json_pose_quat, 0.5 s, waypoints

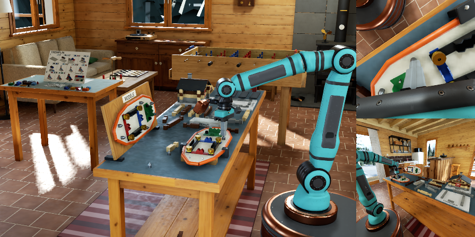R 514 -46 72, 0 0 -100, 67 74 0, 0. Base. Camera 965 1904 735, -11 -95 -28, -99 12 0
{"arm": {"position": [0.514, -0.046, 0.072], "rotation": [0.003, 0.358, 0.934, -0.001], "gripper": 0.000}, "base": [0.000, 0.000, 0.000]}

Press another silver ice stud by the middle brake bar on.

{"arm": {"position": [0.514, -0.046, 0.060], "rotation": [0.002, 0.358, 0.934, 0.000]}}
